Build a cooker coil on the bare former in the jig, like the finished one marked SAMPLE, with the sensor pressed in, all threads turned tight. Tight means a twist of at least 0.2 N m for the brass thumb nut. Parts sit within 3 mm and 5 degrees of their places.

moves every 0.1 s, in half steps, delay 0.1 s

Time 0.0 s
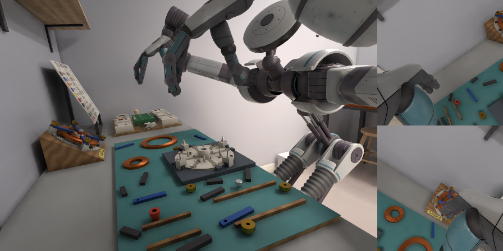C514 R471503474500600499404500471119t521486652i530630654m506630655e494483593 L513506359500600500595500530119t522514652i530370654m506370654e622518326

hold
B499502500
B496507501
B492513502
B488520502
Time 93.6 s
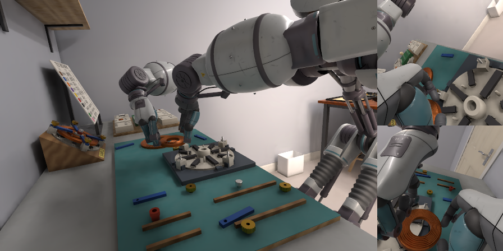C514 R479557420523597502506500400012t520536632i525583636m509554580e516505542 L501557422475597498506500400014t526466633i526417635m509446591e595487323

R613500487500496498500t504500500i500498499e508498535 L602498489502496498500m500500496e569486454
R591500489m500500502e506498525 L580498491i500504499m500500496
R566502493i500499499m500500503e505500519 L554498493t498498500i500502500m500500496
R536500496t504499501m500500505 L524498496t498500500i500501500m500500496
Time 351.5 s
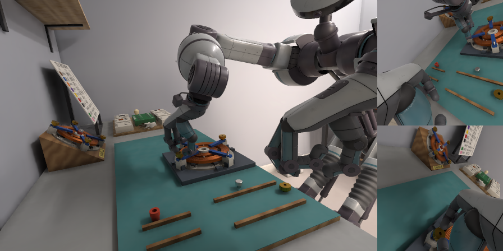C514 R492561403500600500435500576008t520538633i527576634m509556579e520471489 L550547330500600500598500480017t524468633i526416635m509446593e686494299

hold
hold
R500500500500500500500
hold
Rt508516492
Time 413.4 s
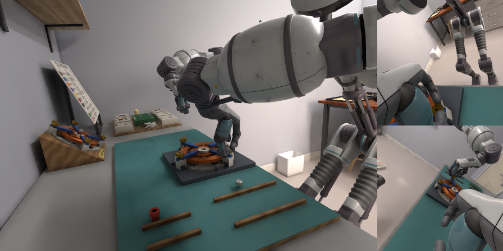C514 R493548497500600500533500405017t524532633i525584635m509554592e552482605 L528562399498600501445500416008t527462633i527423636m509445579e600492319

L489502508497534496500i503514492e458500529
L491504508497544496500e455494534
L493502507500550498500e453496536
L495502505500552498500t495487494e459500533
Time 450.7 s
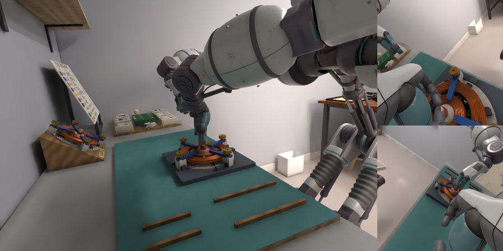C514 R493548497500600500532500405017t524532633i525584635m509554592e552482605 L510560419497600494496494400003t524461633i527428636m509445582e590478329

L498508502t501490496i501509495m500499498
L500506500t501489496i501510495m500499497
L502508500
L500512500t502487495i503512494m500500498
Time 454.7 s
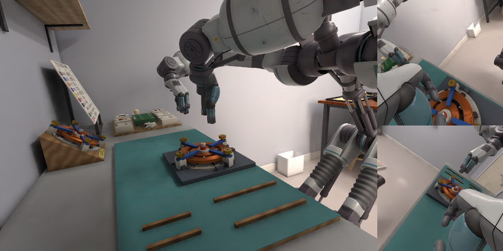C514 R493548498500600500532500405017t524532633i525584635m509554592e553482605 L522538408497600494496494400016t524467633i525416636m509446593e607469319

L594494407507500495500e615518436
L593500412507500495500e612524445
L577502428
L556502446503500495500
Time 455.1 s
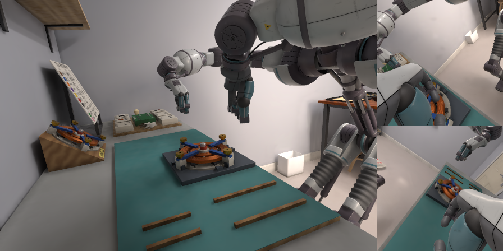C514 R493548497500600500532500405017t524532633i525584635m509554592e552481605 L540537390498600500496499400016t524468633i525416636m509446593e630474307

L534502470
hold
L502502498
hold
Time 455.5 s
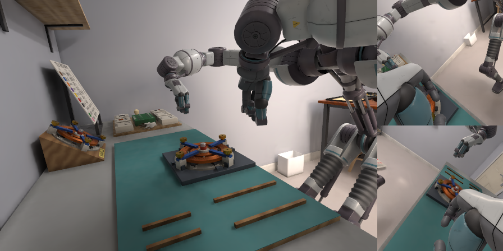C514 R493548498500600500532500405017t524532633i525584635m509554592e553481605 L544538386500600500496500400016t524468633i525416636m509446593e635476305

hold
hold
hold
hold
hold
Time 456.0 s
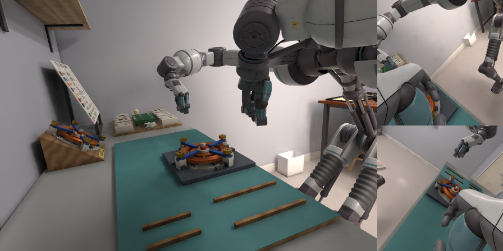C514 R493548497500600500532500405017t524532633i525584635m509554592e552481605 L544538386500600500496500400016t524468633i525416636m509446593e635476305

hold
hold
hold
hold
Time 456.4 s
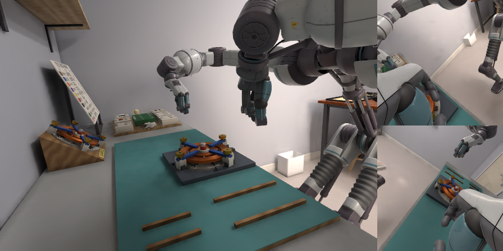C514 R493548497500600500532500405017t524532633i525584635m509554592e552481605 L544538386500600500496500400016t524468633i525416636m509446593e635476305

hold
hold
hold
hold
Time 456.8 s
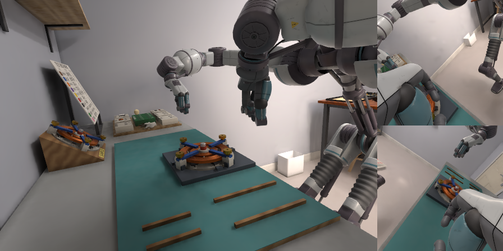C514 R493548497500600500532500405017t524532633i525584635m509554592e552481605 L544538386500600500496500400016t524468633i525416636m509446593e635476305

done
